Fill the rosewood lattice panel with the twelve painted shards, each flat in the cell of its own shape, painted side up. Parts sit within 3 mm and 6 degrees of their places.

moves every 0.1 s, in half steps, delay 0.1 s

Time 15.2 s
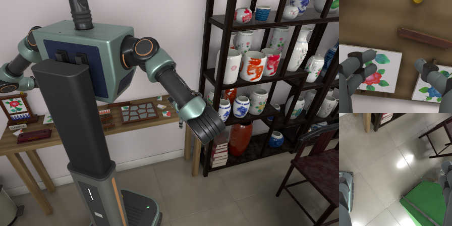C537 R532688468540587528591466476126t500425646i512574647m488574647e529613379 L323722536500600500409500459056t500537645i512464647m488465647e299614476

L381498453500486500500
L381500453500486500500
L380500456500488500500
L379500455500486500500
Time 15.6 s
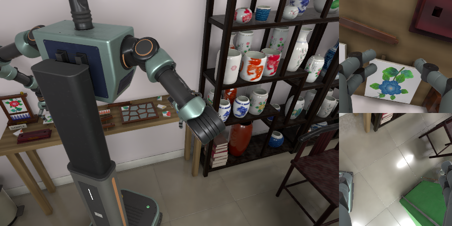C537 R532688468540587528591466476126t500425646i512574647m488574647e529613379 L297722525500600500413500450056t500537645i512464647m488465647e292596483

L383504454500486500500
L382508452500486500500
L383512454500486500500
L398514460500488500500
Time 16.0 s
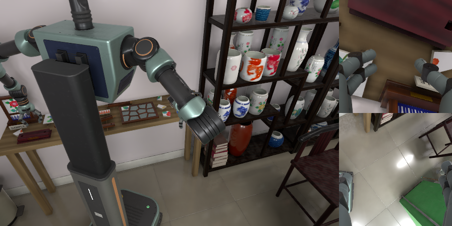C537 R532688468540587528591466476126t500425646i512574647m488574647e529613379 L271724516500600500419500441056t500537645i512464647m488465647e293600478

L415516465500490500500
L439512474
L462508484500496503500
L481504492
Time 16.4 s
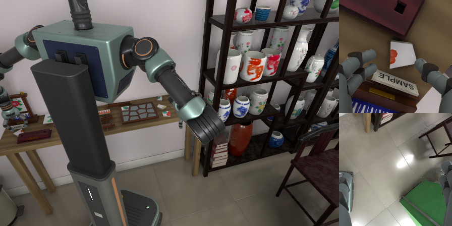C537 R532687468540587528591466476126t500425646i512574647m488574647e529613379 L255727509501600500423501436056t500537645i512464647m488465647e297611475

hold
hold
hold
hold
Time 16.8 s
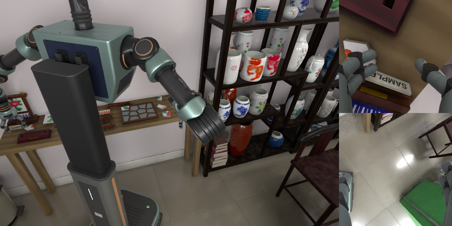C537 R532688468540587528591466476126t500425646i512574647m488574647e529613379 L253727508500600500424500436056t500537645i512464647m488465647e297612475

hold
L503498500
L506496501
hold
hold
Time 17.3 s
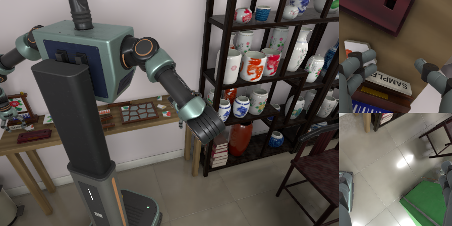C537 R532688468540587528591466476126t500425646i512574647m488574647e529613379 L254727509500600500423500436056t500537645i512464647m488465647e297611475

L500500500
L501500502
L510498510
L520498520
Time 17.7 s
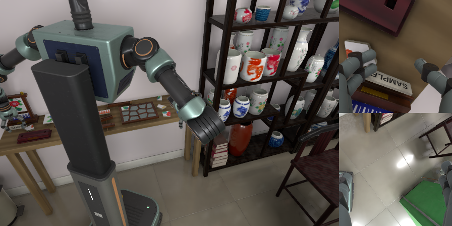C537 R532688468540587528591466476126t500425646i512574647m488574647e529613379 L254727509500600500424500436056t500537645i512464647m488465647e297611475

L537498537
L549498550
L547498547
L534498532
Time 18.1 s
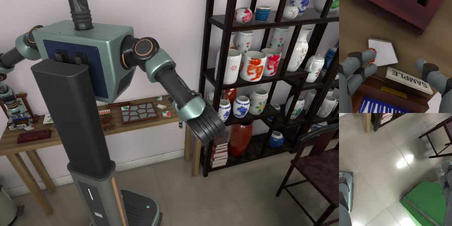C537 R532688468540587528591466476126t500425646i512574647m488574647e529613379 L263727519500600500423500436056t500537645i512464647m488465647e296610477

L518498517
L506498505
hold
hold
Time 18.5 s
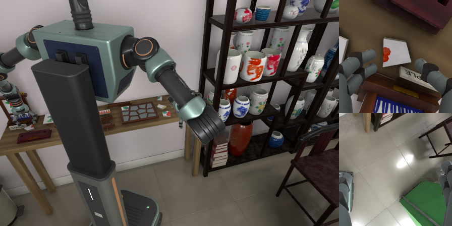C537 R532688468540587528591466476126t500425646i512574647m488574647e529613379 L265727521500600500424500436056t500537645i512464647m488465647e296610478

L500512497
L500526497500498500500
L502532499
L500530500t500496500i500504500m500505500
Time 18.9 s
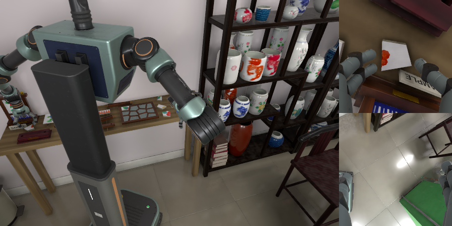C537 R532688468540587528591466476126t500425646i512574647m488574647e529613379 L265732520500600500424500435056t500537645i512464647m488465647e300616478

L502522499t500495500i500505500
L502512499500500500500t500495500i500505500m500505500
Lt500495500i500505500m500506500
Lt500495500i500505500m500506500
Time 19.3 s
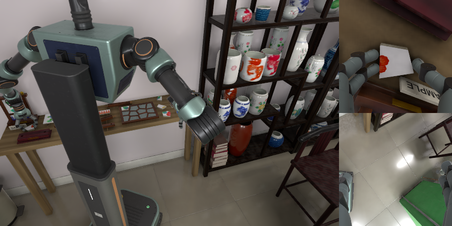C537 R532688468540587528591466476126t500425646i512574647m488574647e529613379 L265735520500600500424500435046t500532646i512469647m488469647e302621479

Lt500500499i500505500m500501500
Lt500499500i500501500m500502500
Lt500495499i500503499m500505499
Lt500490498i500505498m500507498
Lt500488497i500507498m500509497
Lm500509498
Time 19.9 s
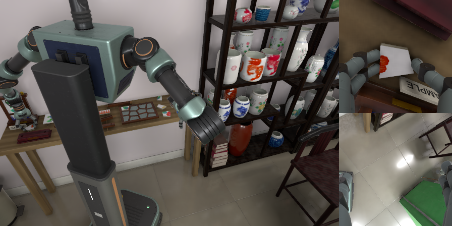C537 R532688468540587528591466476126t500425646i512574647m488574647e529613379 L265735520500600500424500435043t500531645i512471646m488470647e302621479

L502496499i500507499
L500484500t500490498
L501468502500502500500
L508446507500508500500
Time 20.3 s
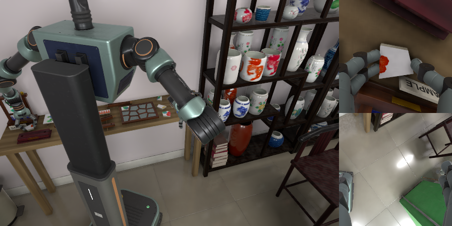C537 R532688468540587528591466476126t500425646i512574647m488574647e529613379 L265732521500600500424500435043t500530645i512471647m488470647e300617478

L524430512500520500500
L562440528500548500500
L594462543500570500500
L598482545499574498500
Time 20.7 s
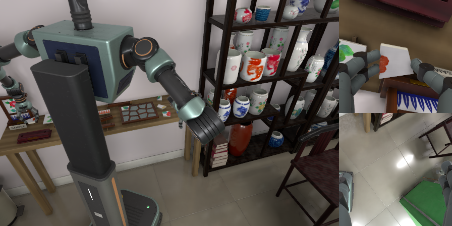C537 R532687468540587528591466476126t500425646i512574647m488574647e529613379 L276721526499600500407500463043t500531645i512471647m488470647e293597483

L585492541499564498500
L560498529502546499500
L536500517502528499500
L518500507500514500500
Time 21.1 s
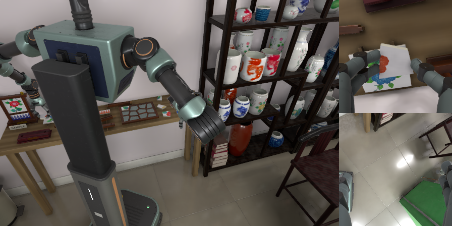C537 R532688468540587528591466476126t500425646i512574647m488574647e529613379 L290720533500600500400500498043t500530645i512471647m488470647e293599484

L506498501500504500500
hold
L500498500
hold
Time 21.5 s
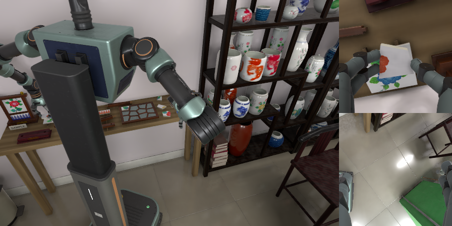C537 R532688468540587528591466476126t500425646i512574647m488574647e529613379 L291720533500600500400500500043t500530645i512471647m488470647e293599484

B502497500
B505492500
B508486501
B512480501
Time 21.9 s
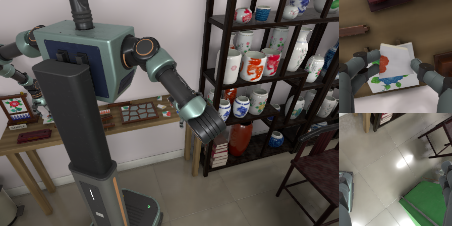C537 R535687469540587528591465476126t500425646i512574647m488574647e533613379 L293721534501600500400501500043t500530645i512471647m488470647e297599485

B515475502
B519469502
B522464502
B525459502
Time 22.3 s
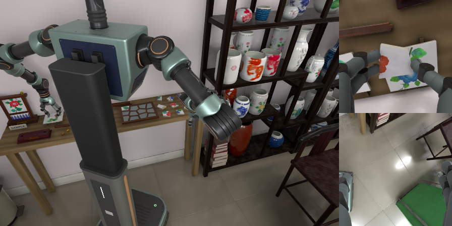C537 R550687472540587528591466477126t500425646i512574647m488574647e548613383 L308720536500600500400500500043t500530645i512471647m488470647e311599487

B527456502
B529452503
B531448503
B533445503
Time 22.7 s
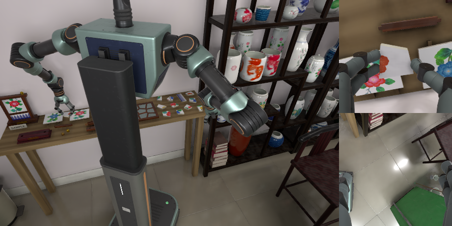C537 R573687478540587529591466478126t500425646i512574647m488574647e572613389 L331720540500600500400500499043t500530645i512471647m488470647e334599491

B535442503
B537440504
B538439504
B537439503
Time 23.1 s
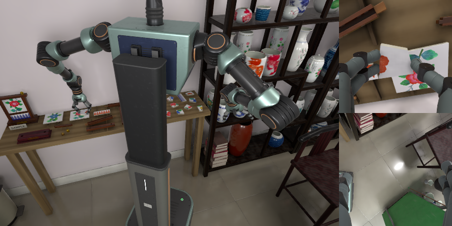C537 R603688486539587529592466479126t500425646i512574647m488574647e601613397 L359720545500600500400500498043t500530645i512471647m488470647e363600496

B538437503
B539436504
B538438504
B537439503
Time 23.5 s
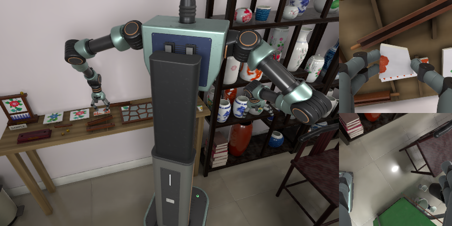C537 R633688495539587530592466480126t500425646i512574647m488574647e633613405 L389720551500600500400500497043t500530645i512471647m488470647e394600502

B536441503
B534444503
B533446503
B531449503
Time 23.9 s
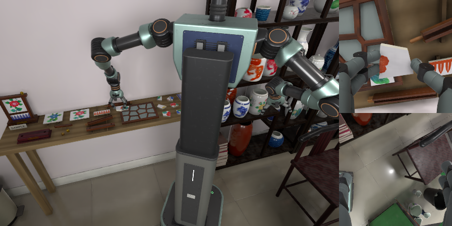C537 R661688503539587530592466481126t500425646i512574647m488574647e662613413 L417720557500600500400500496043t500530645i512471647m488470647e421600508

B529453503
B526457503
B523462502
B520467502
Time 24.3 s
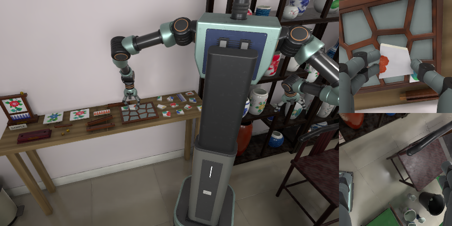C537 R683688509538587530592466481126t500425646i512574647m488574647e684613419 L438720561500600500400500495043t500530645i512471647m488470647e443600512

B517472501
B514477501
B510483501
B507488501
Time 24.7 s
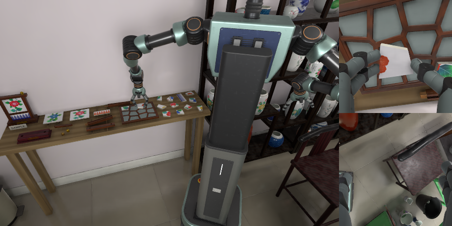C537 R694688512538587530592466482126t500425646i512574647m488574647e695613423 L449720564500600500400500495043t500530645i512471647m488470647e454600515

B504494501
hold
hold
hold
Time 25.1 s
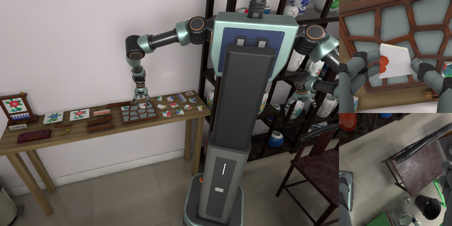C537 R695688513538587530592466482126t500425646i512574647m488574647e697613423 L450720564500600500400500494043t500530645i512471647m488470647e456600515

hold
hold
L503496500
L502498509
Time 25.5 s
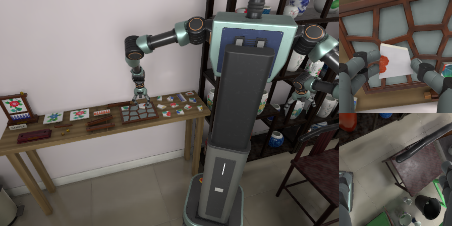C537 R695688513538587530592466482126t500425646i512574647m488574647e697613423 L450720564500600500400500494043t500530645i512471647m488470647e456600515

L497500520
L494504538
L493508553
L495514562
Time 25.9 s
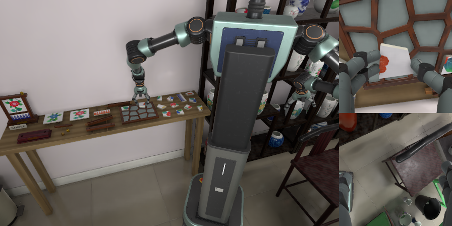C537 R695688513538587530592466482126t500425646i512574647m488574647e697613423 L449721572500600500400500494043t500530645i512471647m488470647e459609514

L496518556501502502500
L498520540
L500516520
L501508507
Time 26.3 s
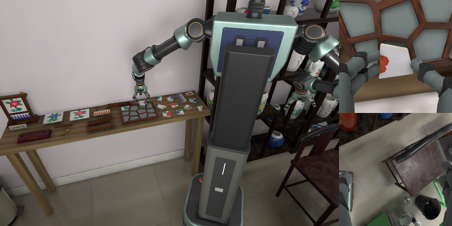C537 R695688513538587530592466482126t500425646i512574647m488574647e697613423 L448726581500600500400500495043t500530645i512471647m488470647e466621518

hold
hold
hold
hold
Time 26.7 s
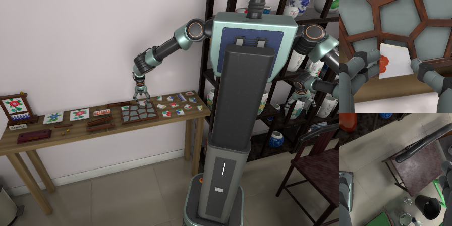C537 R695688513538587530592466482126t500425646i512574647m488574647e697613423 L448726581500600500400500495043t500530645i512471647m488470647e467622518

hold
L499510498500498500500
L498520497497496500500
L499520496497496500500
L500512497500498500500t500492499i500506499m500506499
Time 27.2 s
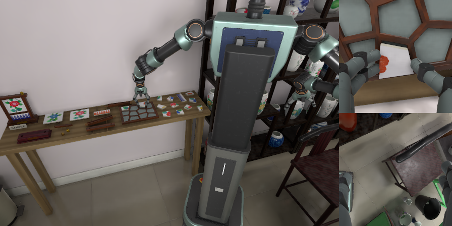C537 R695688513538587530592466482126t500425646i512574647m488574647e697613423 L448730581500600499400500493043t500530645i512471647m488470647e470625520

L502504499t500497500i500502500m500502500
Lt500501500i500499500m500499500
Lt500502500i500498500m500498500
Lt500503500i500497500m500497500
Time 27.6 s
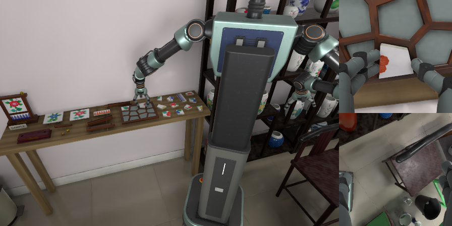C537 R695688513538587530592466482126t500425646i512574647m488574647e697613423 L448730581500600499400500493046t500532646i512470647m488469647e470626520

hold
Lt500501500i500497500
Li500498500
hold
hold
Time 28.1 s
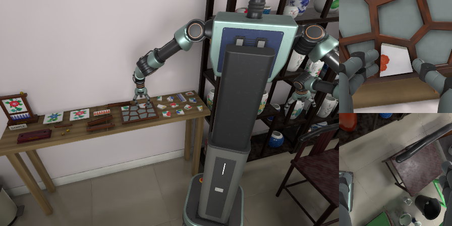C537 R695688513538587530592466482126t500425646i512574647m488574647e697613423 L448730581500600499400500493050t500534646i512467647m488467647e470626520

hold
hold
L499498498
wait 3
L499486498t500505500i500495500m500496500
L504470499
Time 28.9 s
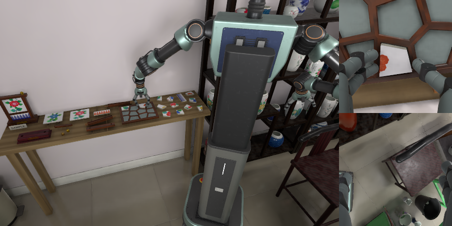C537 R695688513538587530592466482126t500425646i512574647m488574647e697613423 L448730580500600499400500493050t500534646i512467647m488467647e469625519

L531462507500494500500i500496500
L561462514500486500500
L592472520500470500500
L612486524500456500500
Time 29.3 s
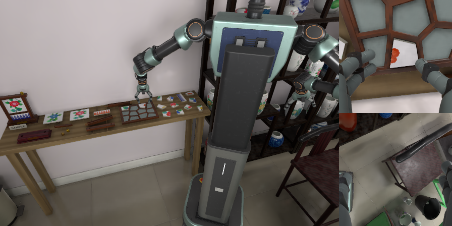C537 R695688513538587530592466482126t500425646i512574647m488574647e697613423 L456723583499600500401499486058t500539646i512463647m488463647e466621517

L623494529500448500500
L623498529500446500500
L623500529502446499500
L620500528500446500500
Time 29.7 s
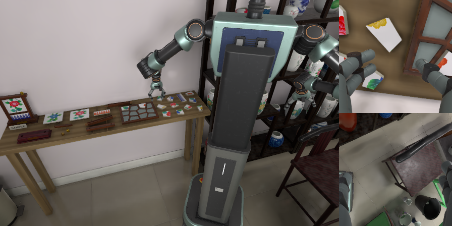C537 R695688513538587530592466482126t500425646i512574647m488574647e697613423 L482722589500600500413499450059t500539646i512463647m488463647e476633517

L625500527500444500500
L622500527500446500500
L623500529500446500500
L623502529500446500500
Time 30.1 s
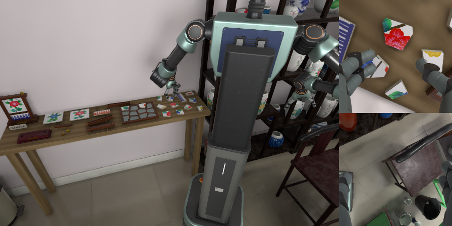C537 R695688513538587530592466482126t500425646i512574647m488574647e697613423 L509722595500600499440499420059t500539646i512463647m488463647e496647520

L622506527502446499500
L619512527502448499500
L604516523500454500500
L589516520500460500500
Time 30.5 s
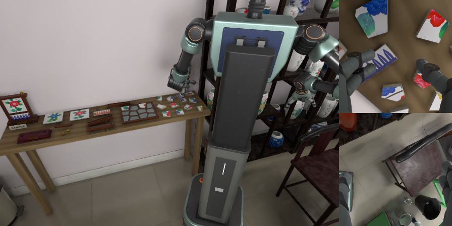C537 R695688513538587530592466482126t500425646i512574647m488574647e697613423 L535724601500600500476500403059t500539646i512463647m488463647e519654526

L560514512500472500500
L535512506500484500500
L514506502502492499500
hold
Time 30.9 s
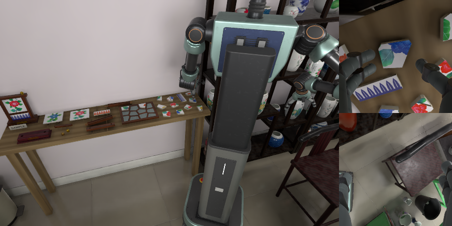C537 R696688513538587530592466482126t500425646i512574647m488574647e697613423 L547727604500600499494499400059t500539646i512463647m488463647e528654529

L499498498
L499498498500500500500
hold
L499502498
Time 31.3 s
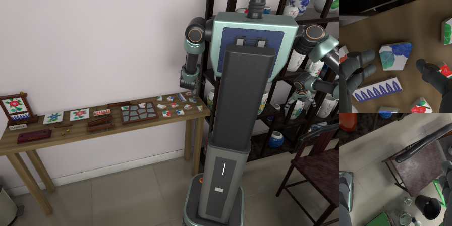C537 R695688513538587530592466482126t500425646i512574647m488574647e697613423 L547727604500600500495500400059t500539646i512463647m488463647e528654529

L497514500500502500500
L498524501500504500500
L498530501500504500500
L499530498t500496500i500504500m500504500
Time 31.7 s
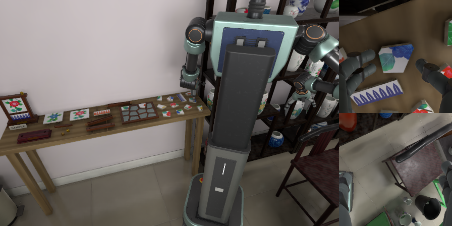C537 R696688513538587530592466482126t500425646i512574647m488574647e697613423 L547731605500600499493499400059t500539646i512463647m488463647e529654530

L498522497t500495500i500505500m500505500
L499510498t500495500i500505500m500505500
Lt500495500i500505500m500505500
Lt500495500i500505500m500505500
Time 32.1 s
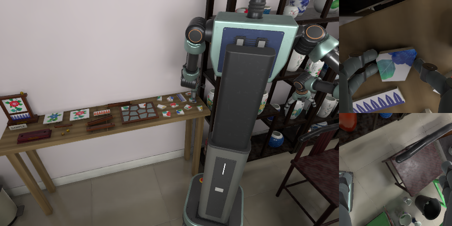C537 R696688513538587530592466482126t500425646i512574647m488574647e697613423 L547735605500600499492499400050t500534646i512467647m488467647e530654531

Lt500499500i500501500m500505500
Lt500497499i500502499m500502499
Lt500493498i500505499m500504499
Lt500489497i500508498m500507498
hold
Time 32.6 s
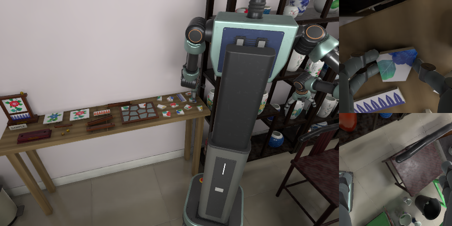C537 R696688513538587530592466482126t500425646i512574647m488574647e697613423 L547735605500600499492499400047t500532645i512468647m488469647e530654531

Lt500490498m500508498
Li500508499
hold
L497496500
L499486498
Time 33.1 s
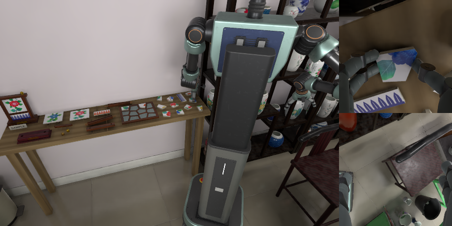C537 R696688513538587530592466482126t500425646i512574647m488574647e697613423 L547735605500600499492499400046t500532645i512469646m488470646e529654531

L496470498
L485452491502494499500
L468440482500486500500
L437450465500468500500
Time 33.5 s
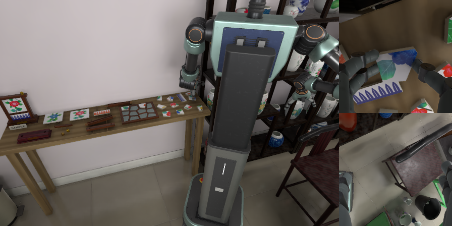C537 R696688513538587530592466482126t500425646i512574647m488574647e697613423 L544726603500600500497500400046t500532645i512469647m488470646e525654527

L409466451500450500500
L395484442500442500500
L389494442500440500500
L390500439500438500500
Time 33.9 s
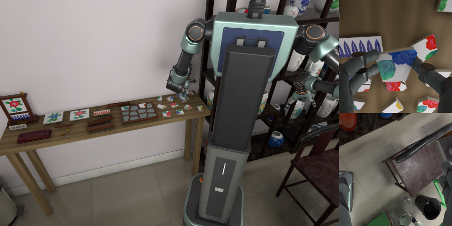C537 R695688513538587530592466482126t500425646i512574647m488574647e697613423 L523722592499600500536500407046t500532645i512469647m488470646e502651516

L391500440500438500500
L391498440500438500500
L391498440500438500500
L391500440500438500500
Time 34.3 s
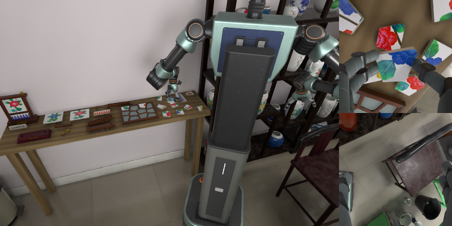C537 R695688513538587530592466482126t500425646i512574647m488574647e697613423 L499722579499600500574500433046t500532645i512469647m488470646e477635508

L394500441500438500500
L392500442500438500500
L395502442500440500500
L394506441500440500500
